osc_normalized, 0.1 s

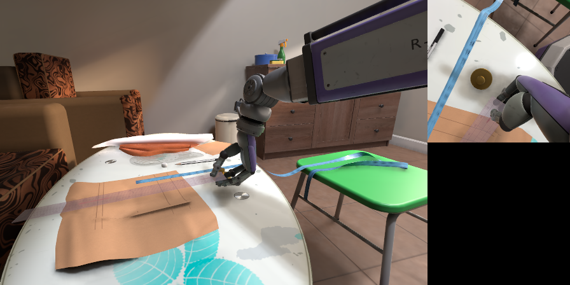R 320 -483 488, 81 -10 -57, -57 7 -82, 5, tips 16 37 121, 21 60 122, 2 55 123, -12 54 119, -28 54 107. Camera 453 27 733, -23 -93 -29, -97 24 -2

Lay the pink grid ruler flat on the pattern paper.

[0.000, 0.001, -0.017, 0.013, 0.115, 0.000, 0.48, -0.003, -0.020, 0.001, 0.000, 0.018, 0.002, 0.003, 0.007, 0.000, 0.000, 0.016, 0.000, 0.002, 0.022, 0.000]
